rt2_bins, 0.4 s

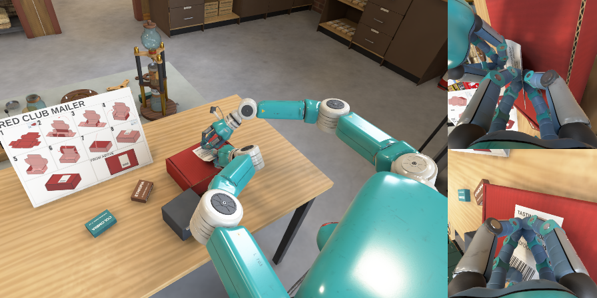R 659 -151 100, 38 61 -69, -63 -37 -68, 1, tips 0 -7 122, 7 0 123, 0 7 122, -7 0 124. L 586 -139 103, 74 -18 -65, -62 -54 -56, 0, tips 0 6 122, 6 0 123, 0 -5 122, -7 0 122. Base. Camera 155 420 861, 41 -57 -71, -76 -64 8

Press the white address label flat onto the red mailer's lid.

0 126 128 116 128 128 128 255 128 125 129 131 128 131 128 132 131 123 128 131 128 128 128 128 128 128 255 128 128 128 128 128 128 128 129 127 128 128 128 128 128 128
